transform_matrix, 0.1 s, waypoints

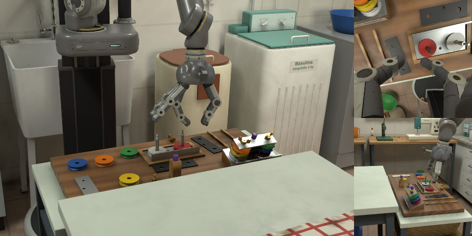R 575 282 919, 19 -1 -98, -7 -100 0, 31, tips 0 -29 175, 30 124 157, 0 25 177, -30 124 157. Camera 1827 -81 1439, -90 22 -37, 23 97 3
matrix: 0.979 -0.069 0.191 0.575 -0.067 -0.998 -0.013 0.282 0.192 0.000 -0.981 0.919; gripper: 0.031; thumb: 0.000 -0.029 0.175; index: 0.030 0.124 0.157; middle: 0.000 0.025 0.177; ring: -0.030 0.124 0.157

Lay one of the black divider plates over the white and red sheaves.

matrix: 0.969 0.174 0.177 0.563 0.171 -0.985 0.034 0.316 0.180 -0.002 -0.984 0.904; gripper: 0.006; thumb: 0.000 -0.017 0.173; index: 0.030 0.118 0.162; middle: 0.000 0.008 0.172; ring: -0.030 0.118 0.162
